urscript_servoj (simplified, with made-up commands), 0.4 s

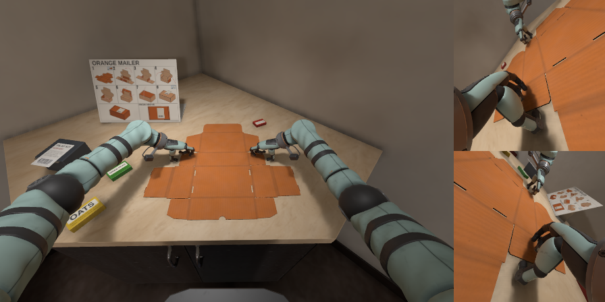R joints 55 23 -21 45 101 -82 -43, 613 -142 3, 4 13 -99, 33 93 14, 30, tips 12 10 91, 13 68 91, 6 36 63. L joints 60 37 -50 48 126 -68 -48, 609 179 4, 4 -13 -99, -36 92 -14, 30, tips 12 -10 91, 13 -68 91, 5 -37 63. Torso joints 319. Base. Head 0 41. Camera 108 0 542, 71 0 -70, 0 -100 0
right: servoj([0.9665, 0.4058, -0.3659, 0.7866, 1.7575, -1.4296, -0.7446])
right: rq_move(160)
right: set_thumb([0.012, 0.010, 0.091])
right: set_index([0.013, 0.068, 0.091])
right: set_middle([0.006, 0.036, 0.063])
left: servoj([1.0417, 0.6475, -0.8722, 0.8392, 2.1950, -1.1811, -0.8439])
left: rq_move(159)
left: set_thumb([0.012, -0.010, 0.091])
left: set_index([0.013, -0.068, 0.091])
left: set_middle([0.005, -0.037, 0.063])
set_torso([0.319])
set_base([0.000, 0.000, 0.0000])
set_head([-0.0004, 0.7171])

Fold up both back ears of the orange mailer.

right: servoj([0.9693, 0.3968, -0.3654, 0.7653, 1.7516, -1.4189, -0.7636])
right: rq_move(159)
right: set_thumb([0.013, 0.010, 0.091])
left: servoj([1.0408, 0.6363, -0.8702, 0.8188, 2.1925, -1.1799, -0.8584])
left: rq_move(158)
left: set_thumb([0.012, -0.009, 0.091])
